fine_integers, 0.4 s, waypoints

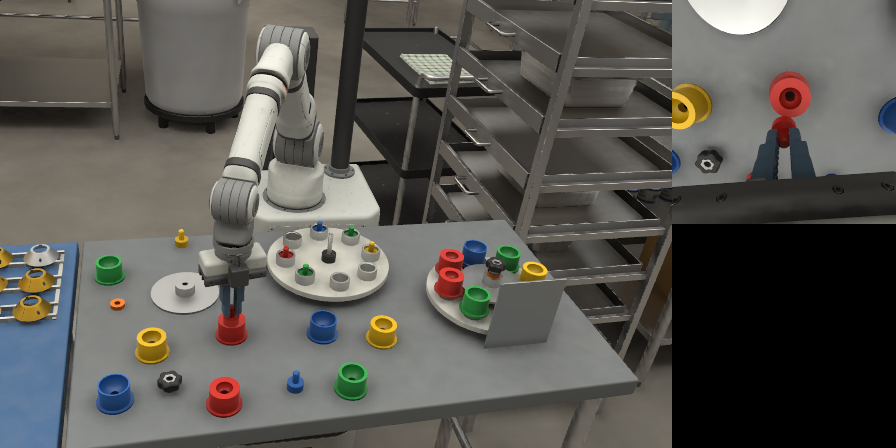R 623 -213 93, 1 0 -100, -21 98 0, 11. Base. Camera 1642 -316 912, -82 23 -52, 21 97 10
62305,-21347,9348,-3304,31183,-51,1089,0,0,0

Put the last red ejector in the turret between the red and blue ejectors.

48944,-13977,12148,-3296,31240,8,30,13,-1,3
